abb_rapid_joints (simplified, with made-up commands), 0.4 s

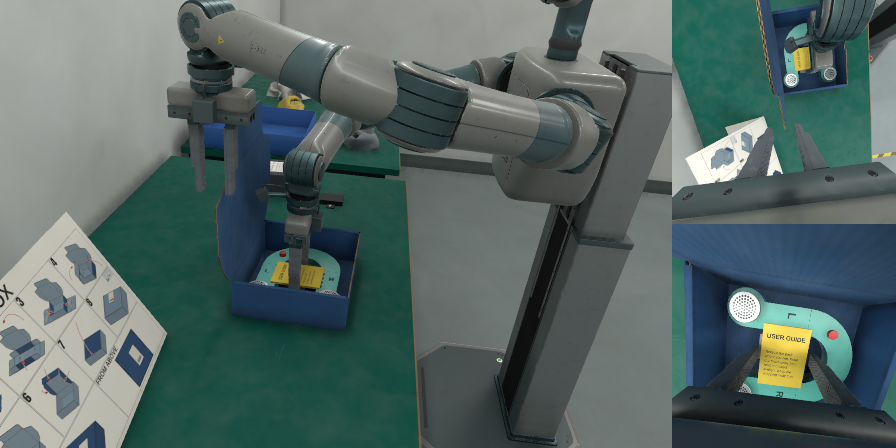R joints 79 -15 -95 63 -99 83 -99, 566 228 40, 0 -1 -100, -3 -100 1, 92. L joints 111 46 -100 72 102 -98 -65, 692 406 326, 0 0 -100, -100 3 0, 40. Torso joints 688. Base. Camera 435 1194 715, 5 -87 -48, -99 -10 8
T_ROB_R: MoveAbsJ [79.3,-15.2,-95.1,63.3,-98.8,83.4,-99.0], v10, fine, tool0;
T_ROB_R: g_MoveTo 92.2;
T_ROB_L: MoveAbsJ [110.7,45.6,-100.5,72.4,102.4,-98.2,-65.1], v10, fine, tool0;
T_ROB_L: g_MoveTo 39.6;
Set_torso [688.3];
Set_base [0.0,0.0,0.0];

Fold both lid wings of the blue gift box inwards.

T_ROB_R: MoveAbsJ [81.6,-14.8,-93.6,64.9,-97.2,85.3,-98.3], v30, fine, tool0;
T_ROB_L: MoveAbsJ [110.7,45.6,-100.5,72.5,102.3,-98.2,-65.0], v10, fine, tool0;
Set_base [0.2,0.2,0.0];
